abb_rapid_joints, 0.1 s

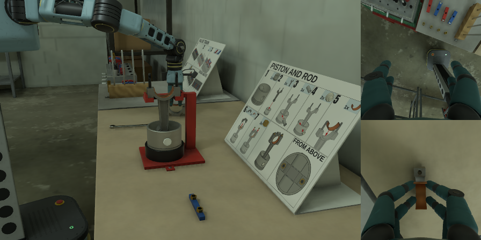R joints 87 46 -114 61 100 -65 139, 561 -378 61, 1 -1 -100, -57 -82 1, 18, tips 19 -18 131, 19 17 131, -19 18 131, -19 -17 131. L joints 147 72 -114 107 -65 114 -53, 377 345 422, 0 0 -100, 0 -100 0, 112, tips 19 66 131, 19 -66 131, -19 -66 131, -19 66 131. Torso joints 739. Base. Camera -94 -1455 416, 50 80 -33, 85 -53 0
T_ROB_R: MoveAbsJ [86.6,45.6,-114.1,61.1,100.3,-65.2,138.6], vmax, fine, tool0;
T_ROB_R: g_MoveTo 18.1;
T_ROB_R: Set_thumb [18.6,-17.7,130.6];
T_ROB_R: Set_index [18.6,16.5,130.7];
T_ROB_R: Set_middle [-18.6,17.8,130.6];
T_ROB_R: Set_ring [-18.6,-17.2,131.0];
T_ROB_L: MoveAbsJ [146.5,72.2,-114.2,107.4,-64.7,113.5,-53.0], vmax, fine, tool0;
T_ROB_L: g_MoveTo 111.7;
T_ROB_L: Set_thumb [18.6,66.1,131.0];
T_ROB_L: Set_index [18.6,-66.1,131.0];
T_ROB_L: Set_middle [-18.6,-66.1,131.1];
T_ROB_L: Set_ring [-18.6,66.1,131.0];
Set_torso [738.7];
Set_base [0.0,0.0,0.0];

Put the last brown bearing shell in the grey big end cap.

T_ROB_R: MoveAbsJ [84.0,44.2,-114.1,59.1,99.7,-62.5,138.7], vmax, fine, tool0;
T_ROB_R: g_MoveTo 3.5;
T_ROB_R: Set_thumb [18.6,-15.6,130.6];
T_ROB_R: Set_index [18.6,12.5,129.4];
T_ROB_R: Set_middle [-18.6,14.1,129.0];
T_ROB_R: Set_ring [-18.6,-12.8,129.2];
Set_base [0.0,0.1,0.0];
